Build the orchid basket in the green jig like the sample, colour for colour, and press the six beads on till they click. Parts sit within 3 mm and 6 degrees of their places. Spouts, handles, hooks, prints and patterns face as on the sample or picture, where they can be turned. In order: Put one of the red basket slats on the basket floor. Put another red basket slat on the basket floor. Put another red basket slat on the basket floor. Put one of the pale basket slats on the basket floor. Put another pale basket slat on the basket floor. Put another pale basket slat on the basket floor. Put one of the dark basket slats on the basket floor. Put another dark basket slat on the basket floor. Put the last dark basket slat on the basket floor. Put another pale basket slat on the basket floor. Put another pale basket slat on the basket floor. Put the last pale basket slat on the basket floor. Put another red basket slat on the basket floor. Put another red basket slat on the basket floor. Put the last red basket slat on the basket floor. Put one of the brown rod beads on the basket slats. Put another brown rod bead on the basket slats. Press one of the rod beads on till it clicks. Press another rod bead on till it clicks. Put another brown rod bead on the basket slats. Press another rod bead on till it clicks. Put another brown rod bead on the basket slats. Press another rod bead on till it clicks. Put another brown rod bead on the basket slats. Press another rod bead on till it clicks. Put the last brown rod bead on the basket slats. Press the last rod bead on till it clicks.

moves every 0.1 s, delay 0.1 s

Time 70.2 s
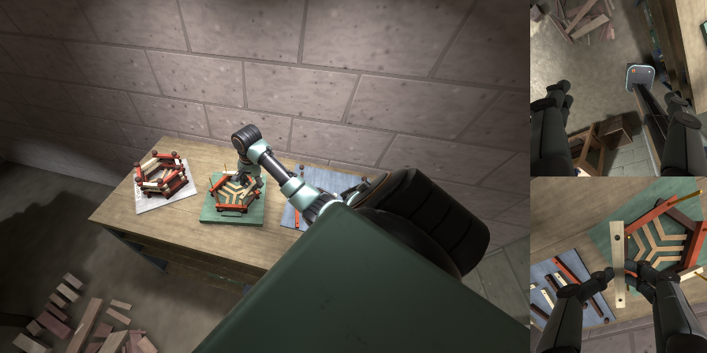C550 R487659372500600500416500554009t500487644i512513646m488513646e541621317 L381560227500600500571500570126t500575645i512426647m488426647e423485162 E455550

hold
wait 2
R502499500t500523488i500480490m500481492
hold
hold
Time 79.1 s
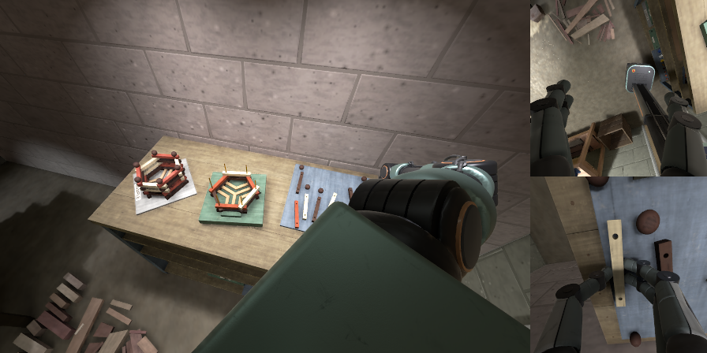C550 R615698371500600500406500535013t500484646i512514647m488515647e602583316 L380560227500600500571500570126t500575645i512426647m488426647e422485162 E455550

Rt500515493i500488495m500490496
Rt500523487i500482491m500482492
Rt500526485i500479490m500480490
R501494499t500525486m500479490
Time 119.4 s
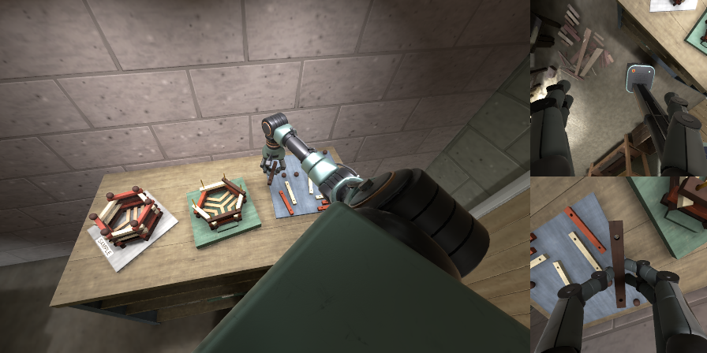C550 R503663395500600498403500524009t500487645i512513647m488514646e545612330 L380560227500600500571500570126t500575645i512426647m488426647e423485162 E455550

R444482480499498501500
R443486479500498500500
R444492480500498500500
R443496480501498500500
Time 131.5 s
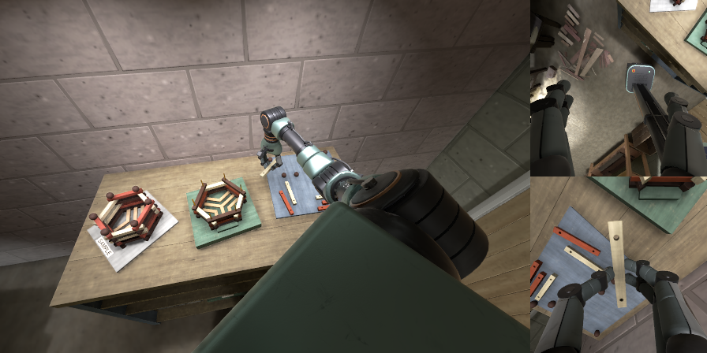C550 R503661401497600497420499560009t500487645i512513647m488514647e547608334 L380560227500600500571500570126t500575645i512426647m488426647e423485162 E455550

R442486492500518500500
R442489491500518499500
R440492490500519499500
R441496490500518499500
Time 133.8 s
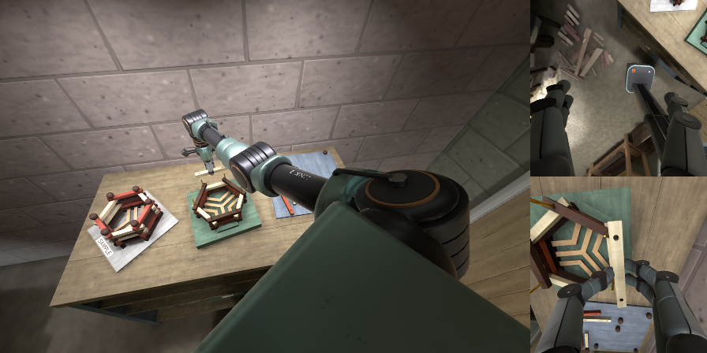C550 R445660393500600500466500594009t500487645i512513647m488514646e496591332 L381560227500600500571500570126t500575645i512426647m488426647e424485161 E455550

R504500490
R504500491
R503502494
R502503496
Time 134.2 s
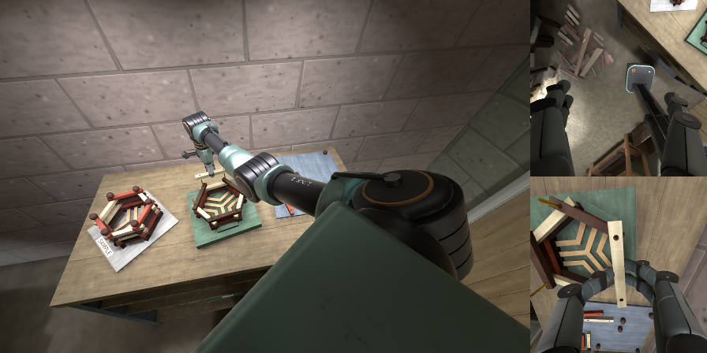C550 R446660390500600500466500594009t500487645i512513647m488514646e498596329 L381560227500600500571500570126t500575645i512426647m488426647e423485161 E455550

R502503498
R502503499
R502503499
R501502499
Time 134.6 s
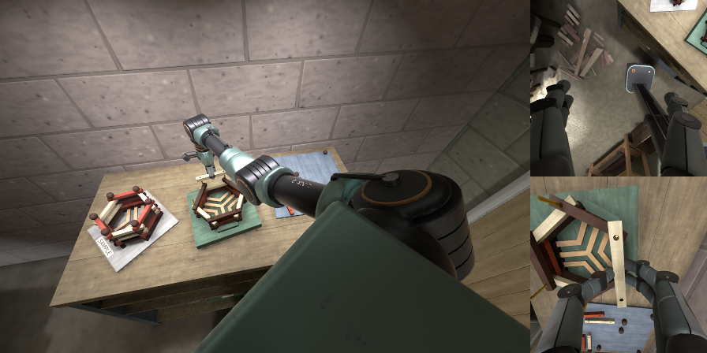C550 R446662389500600500466500594009t500487645i512513647m488514646e498597329 L381560227500600500571500570126t500575645i512426647m488426647e424485161 E455550

R501501499
hold
R502499499
hold
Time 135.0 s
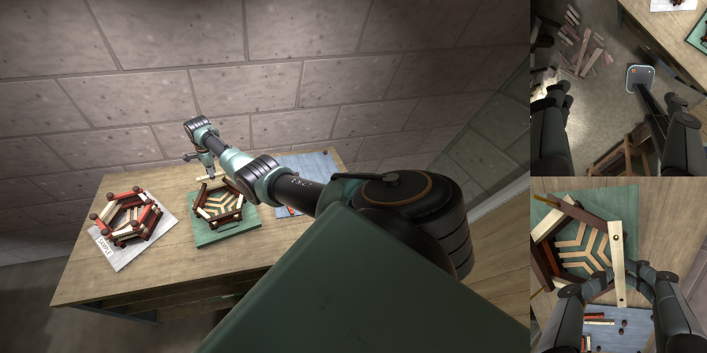C550 R446663389500600500466500594009t500487645i512513647m488514646e498596329 L381560227500600500571500570126t500575645i512426647m488426647e424485161 E455550

R502500499
R502504499
R502510499
R501515499
R501518499t500519491i500483493m500484493
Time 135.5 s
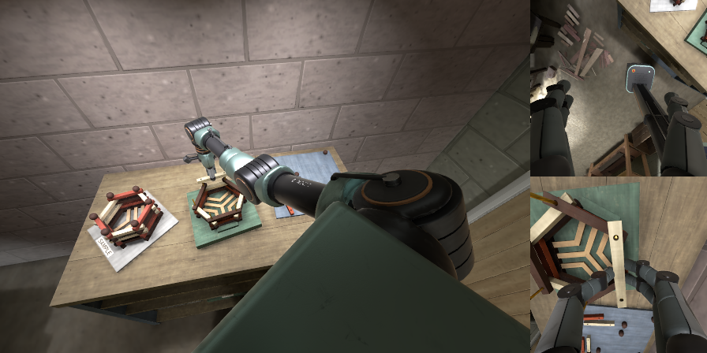C550 R446665389500600500466500594009t500487645i512513647m488514646e498596329 L381560227500600500571500570126t500575645i512426647m488426647e424485161 E455550

R501514499t500507498i500494498m500494498
R502507499t500499500i500501500m500501500
R502501499t500498500i500502500m500502500
Rt500497500i500503500m500503500
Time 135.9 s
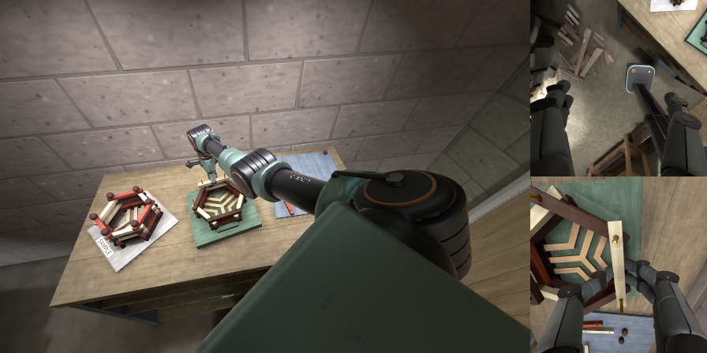C550 R446672389500600500466500594011t500486646i512514647m488515647e496592330 L381560227500600500571500570126t500575645i512426647m488426647e424485161 E455550

R502499498t500497500i500503500m500504500
Rt500497500m500503500
Ri500502500m500501500
hold
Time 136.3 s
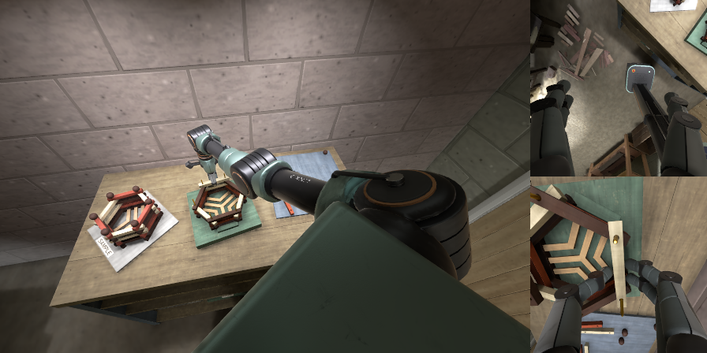C550 R446672389500600500466500594020t500482646i512518647m488519647e496592330 L381560227500600500571500570126t500575645i512426647m488426647e423485161 E455550

R502496499t500499500
R502491499
R502483499
R502474499
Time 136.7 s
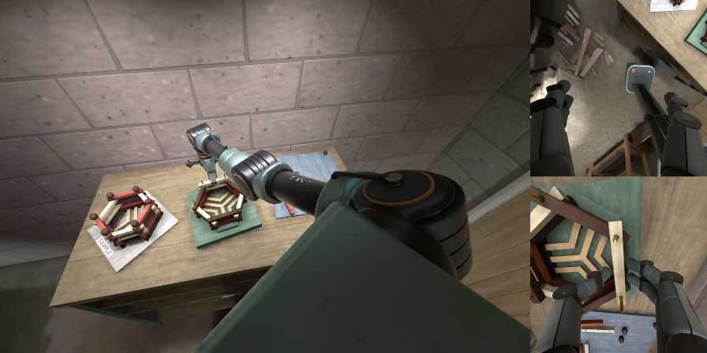C550 R446670389500600500466500594020t500481646i512518647m488518647e497594330 L381560227500600500571500570126t500575645i512426647m488426647e424485161 E455550

R505471498500498500500
R508474499500497500500
R515481500500494500500
R524487502500489500500
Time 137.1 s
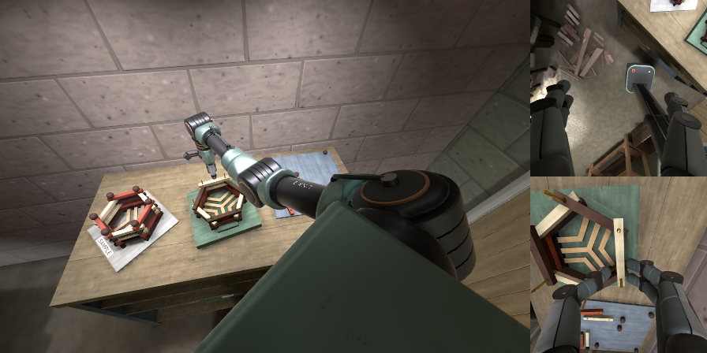C550 R449658389500600500461500592021t500481646i512518647m488518647e501600328 L381560227500600500571500570126t500575645i512426647m488426647e424485162 E455550

R537492504500483500500
R548496504500478501500
R556500505500474501500
R560502505500472500500
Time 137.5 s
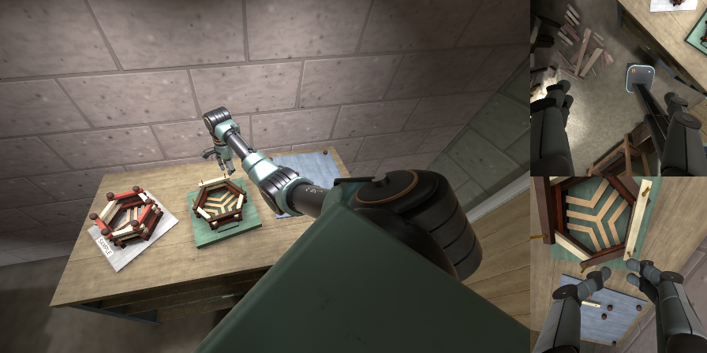C550 R465656391499600501438499579021t500481646i512518647m488518647e513607328 L381560227500600500571500570126t500575645i512426647m488426647e424485161 E455550

R562506504500470500500
R559512503500470500500
R560518502500470499500
R557523501500471499500
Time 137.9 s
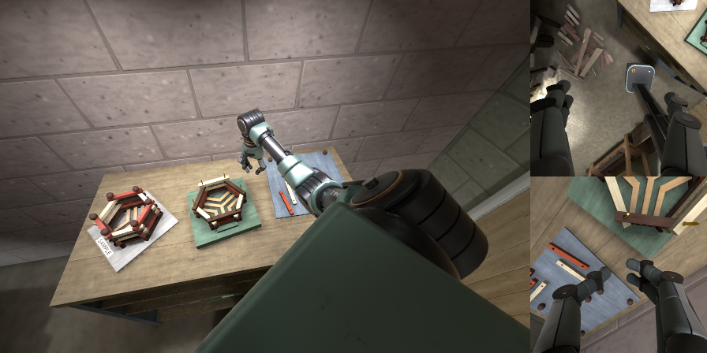C550 R491660393499600501410498544021t500481646i512518647m488518647e536613329 L381560227500600500571500570126t500575645i512426647m488426647e423485161 E455550

R557528500500471500500
R556531499500471500500
R551532499500474499500
R544534498500478499500
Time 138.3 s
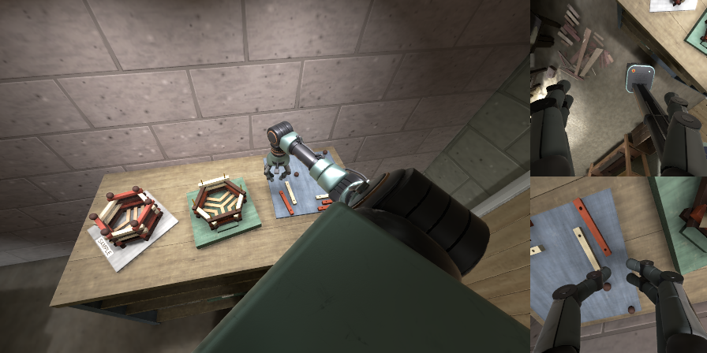C550 R516673393499600500400499502021t500481646i512518647m488518647e558611327 L380560227500600500571500570126t500575645i512426647m488426647e423485162 E455550

R534533498500484500500
R523527498500491500500
R514519498501495499500
R508513497501497499500
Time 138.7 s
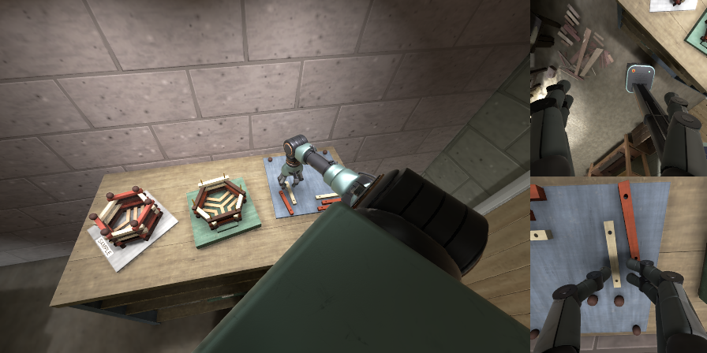C550 R529687393500600500402500481021t500481646i512518647m488518647e566611325 L380560227500600500571500571126t500575645i512426647m488426647e423485162 E455550

R504506498
R502501499500500500500
hold
hold
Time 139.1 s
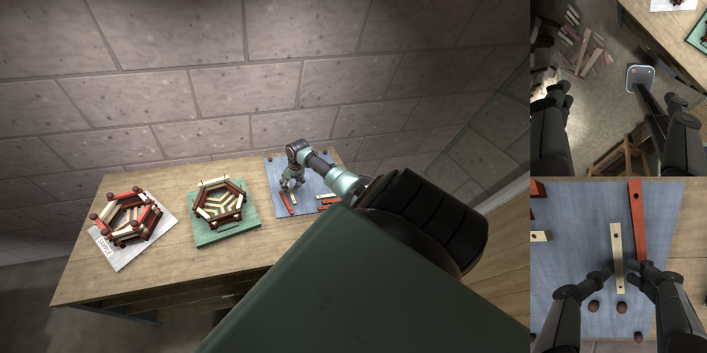C550 R531689393500600500402500479021t500481646i512518647m488518647e566611324 L380560227500600500571500570126t500575645i512426647m488426647e423485162 E455550

hold
hold
R499498499
R498498499
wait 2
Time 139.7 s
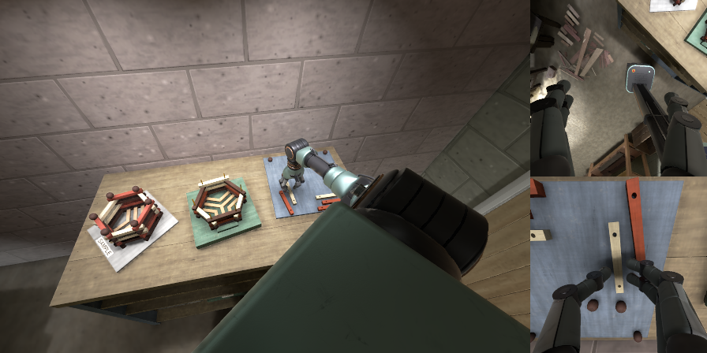C550 R530689393500600500402500479021t500481646i512518647m488518647e566611324 L380560227500600500571500570126t500575645i512426647m488426647e423485162 E455550

hold
R501503499500499500500
R502507499
R502510499500499500500
R501512499500499500500
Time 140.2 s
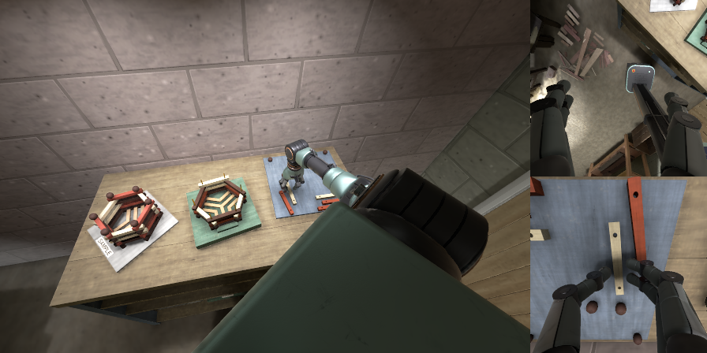C550 R530691393500600500402500478021t500481646i512518647m488518647e565612324 L380560227500600500571500570126t500575645i512426647m488426647e423485162 E455550

R501513499500499500500
R501511500t500505500i500494500m500495500
R500507499t500506500
R500504499t500506500i500493500m500495500
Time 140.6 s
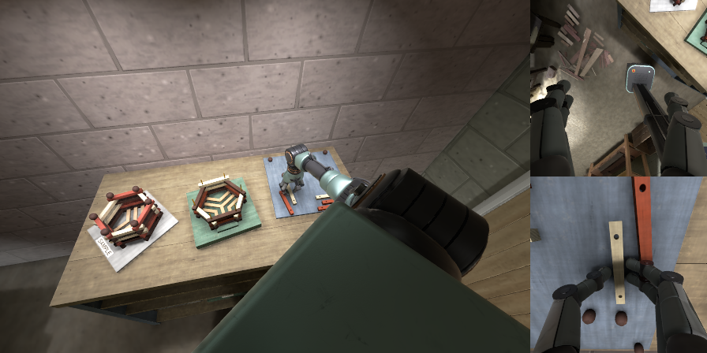C550 R531697393500600500403500477017t500483646i512516647m488517647e561613324 L380560227500600500571500570126t500575645i512426647m488426647e423485162 E455550

Rt500501500i500493499m500494500
Rt500506497i500494497m500495498
Rt500516492i500487494m500488495
Rt500526486i500482491m500483491
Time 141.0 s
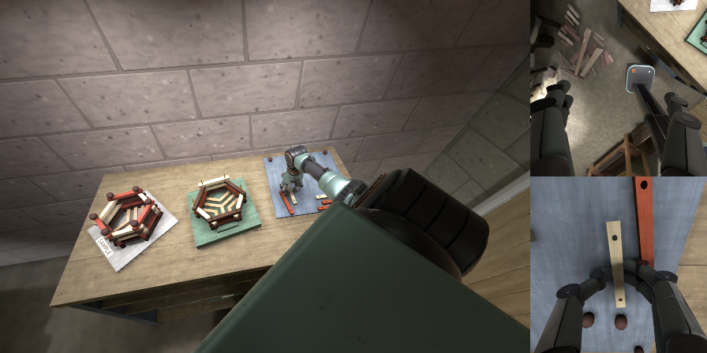C550 R531698393500600500403500477012t500484646i512513647m488513647e560614324 L380560227500600500571500570126t500575645i512426647m488426647e423485162 E455550

R500498499t500527486i500480491m500481491
R500494499
R500488499
R499479498i500480490
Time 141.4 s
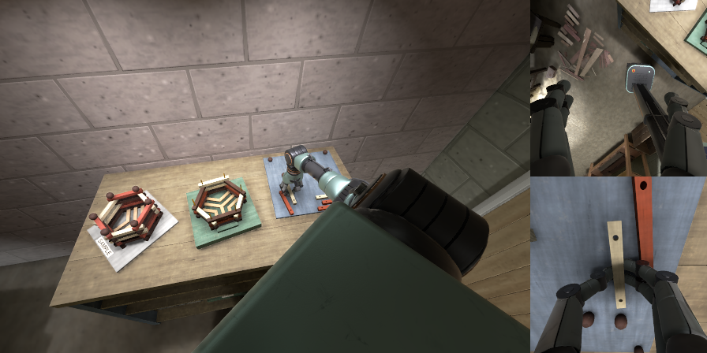C550 R530696393500600500403500477009t500486645i512512647m488513646e562613324 L380560227500600500571500570126t500575645i512426647m488426647e423485162 E455550

R496472496500501500500
R489468492500503501500
R480467487500506501500
R470463483500508501500
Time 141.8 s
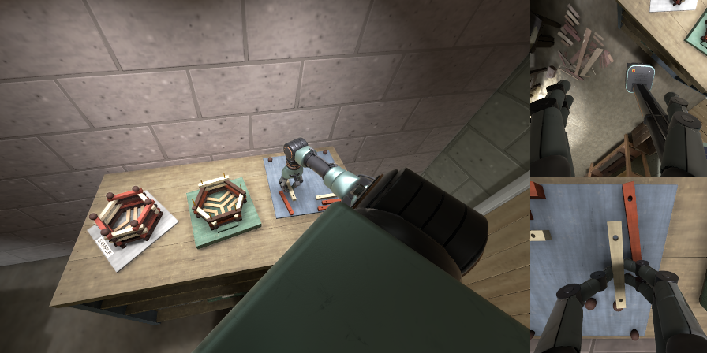C550 R526684391500600500402500480009t500486645i512512647m488513646e568611323 L380560227500600500571500570126t500575645i512426647m488426647e423485162 E455550

R463461479499510501500
R458459477499511501500
R455459475500511501500
R453466474500511501500
